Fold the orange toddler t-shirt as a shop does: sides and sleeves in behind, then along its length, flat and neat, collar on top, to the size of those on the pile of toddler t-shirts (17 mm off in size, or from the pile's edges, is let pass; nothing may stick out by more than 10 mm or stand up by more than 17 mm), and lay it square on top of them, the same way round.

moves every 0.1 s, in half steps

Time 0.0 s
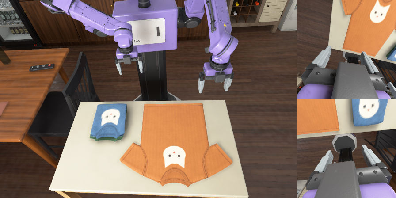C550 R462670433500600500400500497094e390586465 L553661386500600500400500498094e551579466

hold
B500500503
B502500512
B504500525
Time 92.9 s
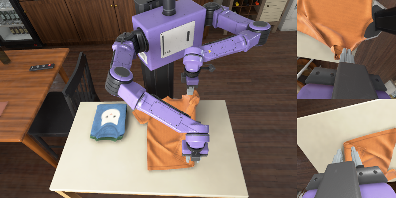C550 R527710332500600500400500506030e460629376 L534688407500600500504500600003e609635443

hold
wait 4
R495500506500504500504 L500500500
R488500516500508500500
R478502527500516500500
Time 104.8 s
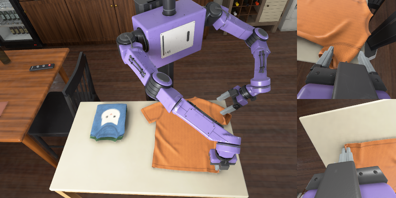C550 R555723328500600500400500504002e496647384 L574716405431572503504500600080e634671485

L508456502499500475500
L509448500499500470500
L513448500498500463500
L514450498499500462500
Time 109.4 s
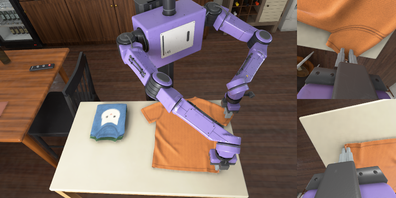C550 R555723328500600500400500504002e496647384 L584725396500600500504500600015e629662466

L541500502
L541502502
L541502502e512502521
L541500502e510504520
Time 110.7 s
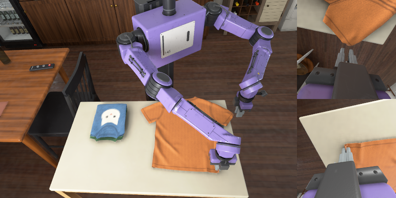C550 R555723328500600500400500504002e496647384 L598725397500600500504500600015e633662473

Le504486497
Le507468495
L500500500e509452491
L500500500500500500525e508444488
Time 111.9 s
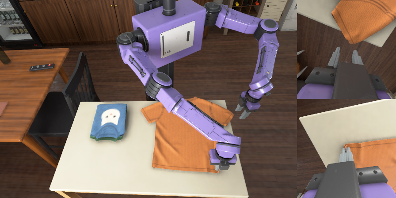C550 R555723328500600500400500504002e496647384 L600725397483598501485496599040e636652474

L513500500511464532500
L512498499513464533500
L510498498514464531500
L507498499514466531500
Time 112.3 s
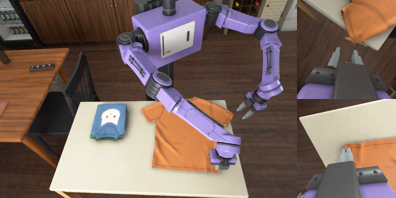C550 R555723328500600500400500504002e496647384 L602725397466594503468486594040e636653476

L507500499515466529500e499518506
L506500501516466530500
L504502500519466529500
L504502500521468530500
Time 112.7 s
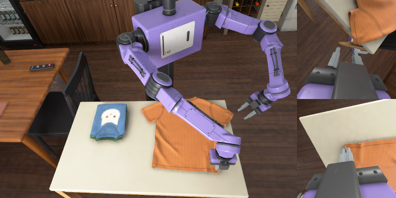C550 R555723328500600500400500504002e496647384 L603725397451587503455472585040e636656476

L503502499523468531500
L503502499524470532500
L503502499526470533500
L503502499528470534500
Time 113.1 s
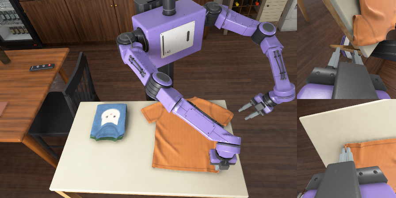C550 R555723328500600500400500504002e496647384 L603725397437577504448454572040e635658475

L503502499529472532500
L500502500529474532500
L498502499530476530500
L496502498530476530500
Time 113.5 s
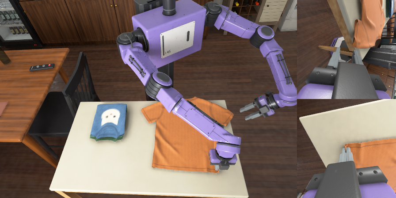C550 R555723328500600500400500504002e496647384 L604726397424565505448435555040e633661472

L496502500531478528500
L493504501533480529500
L493502501533482529500
L491504500534484530500
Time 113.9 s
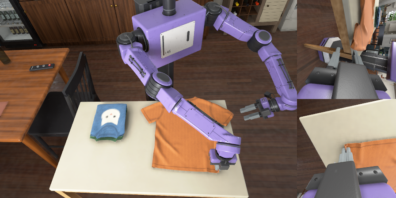C550 R555723328500600500400500504002e496647384 L603726397414552506454419538040e629664468

L489504499533484532500
L487504500533486532500
L485504499534486530500
L483502498534488530500
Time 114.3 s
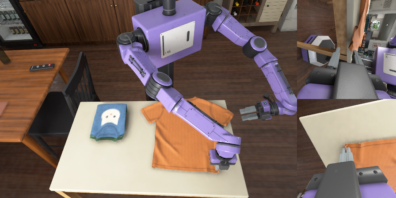C550 R555723328500600500400500504002e496647384 L601727397407536506466408519040e622669462

L484502501532490526500
L486500502525492521500e417532446
L488500503517496515500e433520459
L492500503e454510475
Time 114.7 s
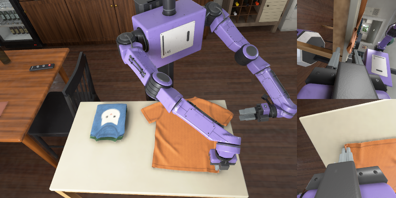C550 R555723328500600500400500504002e496647384 L599727396403523506477403503040e611674454

Le478504490
L498502504502500501500
L499500502
Le499500502
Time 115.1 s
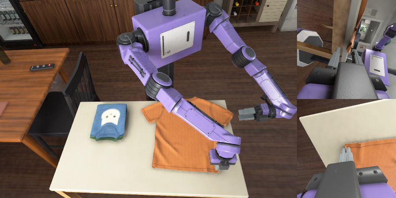C550 R555723328500600500400500504002e496647384 L599727397402521506479402501040e608675452

hold
hold
hold
hold
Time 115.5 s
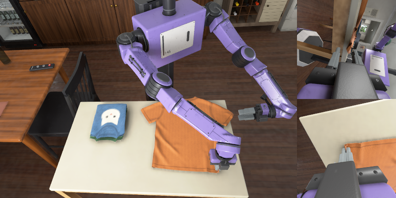C550 R555723328500600500400500504002e496647384 L599727397402521506479402501040e608675453

hold
L495500497e514500509
L490500497e530498521
L483500498e548494534
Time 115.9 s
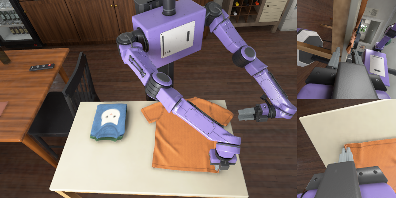C550 R555723328500600500400500504002e496647384 L598727397402521506479402501040e609675454

L475500501e559488542
L469500505
L463500507
L463500507
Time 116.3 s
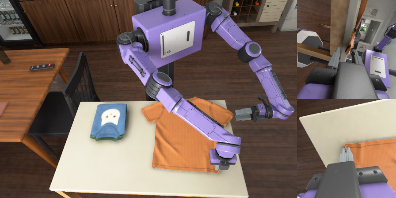C550 R555723328500600500400500504002e496647384 L594727397402521506479402501040e618673460

L463498507
L469498505
L476498504
hold
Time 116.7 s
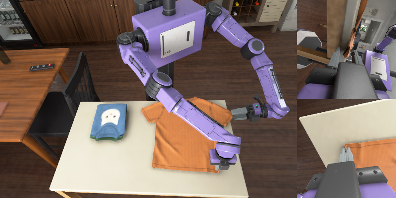C550 R555723328500600500400500504002e496647384 L589727398402521506479402501040e622672463

L493500501
hold
hold
hold
L499500502500500500460
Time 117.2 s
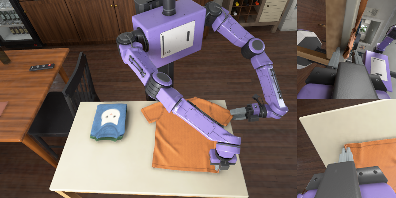C550 R555723328500600500400500504002e496647384 L588727398402521506479402501040e622672464

hold
hold
L500500500
hold
hold
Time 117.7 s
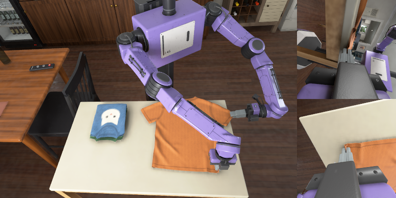C550 R555723328500600500400500504002e496647384 L588727398402521506479402501003e622672464

hold
L500500500
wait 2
R503500499 L502498501
R504498500500502500500 L502494501499502497500
R509498500 L503490504499502493500
R511496501500504500500 L502486505500502491500
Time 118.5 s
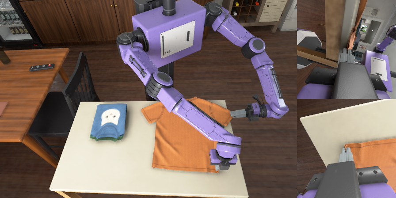C550 R556723327500600500400500505002e497648385 L588726398403522507478402502003e623671464

R512494499500506500500 L503482508499502488500
R512494499 L505480509499504488500
R512492499499506497500 L505480509497504488500
R511492501500504496500 L504480511500504487500
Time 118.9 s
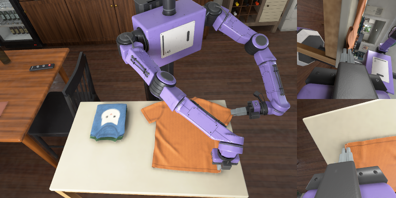C550 R557722327500600500400500508002e501649387 L588724399404527508473404502003e627667467

R510492498498504490500 L504480511498504486500
R509492500499504488500 L504482511500504487500
R507494499499502488500 L503484508499502488500
R506494501499502488500 L503488508500502491500
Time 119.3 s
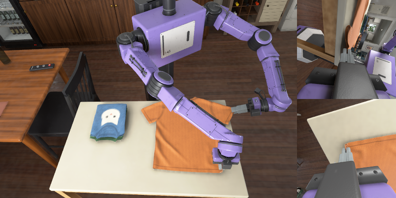C550 R559721327505600499401505510002e497647385 L589721401407535510465406503003e631663470

L502492505499502493500
hold
hold
hold
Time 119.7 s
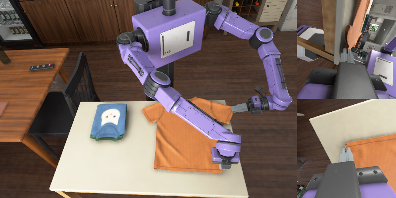C550 R559721327508600499401509510002e495645383 L589720401408537510463407504003e632661470

hold
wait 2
Le499512506
Le497526512
Le494538517
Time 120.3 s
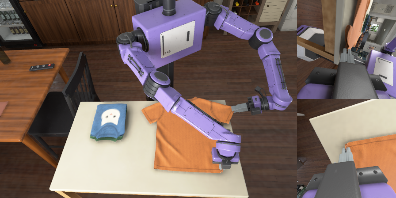C550 R559721327509600499401509510002e494645383 L589720401408538510463407504003e632663471

Le491544518
L500500500e489546517
Le486550515
Le484548514
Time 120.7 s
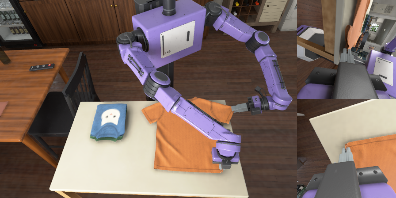C550 R559721327509600499401509510002e494645383 L589720401408538510463407504003e630669474

L497496501
R497496501501500498500 L495490502500500496500
R496494500 L488480503499500493500e507502517
R493490501500500496500 L481470502499500488500e513492520
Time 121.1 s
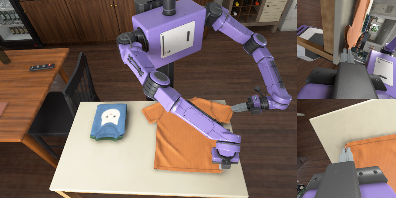C550 R559720327509600499401509511002e494645383 L589718401408539510461408504003e629673476

R490490502499500493500e462486482 L474462503497500483500
R488488501500500491500e456486481 L468458502497500479500
R487490500500500491500 L465458503496500476500
R487488500500500491500 L460460505497500474500
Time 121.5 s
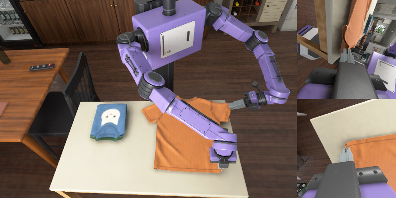C550 R557719328512599499401512511002e488643380 L584713402413548510452412505003e632670479

R486490502498500490500 L458462504498500472500
R484490501498498490500 L455462505498500472500
R481490502499498488500 L455464505496500471500
R481492502501498489500 L454466504497500470500
